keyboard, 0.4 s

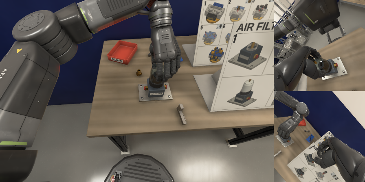R 314 74 256, 0 100 0, -36 0 93, 21, tips 15 29 124, 21 66 125, 4 64 125, -12 59 122, -28 61 109. L 61 294 283, 0 100 0, -22 0 98, 47, tips 14 -15 125, 21 -77 126, 4 -78 127, -13 -73 122, -28 -75 109. Base. Head 9 45. Camera 1243, -2 82 57, 100 3 0

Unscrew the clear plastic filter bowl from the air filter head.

R> x15 L> d1 s2 q46 x17 thumb 4 -33 -14 index -1 23 -6 middle 0 15 -3 ring 0 2 -2
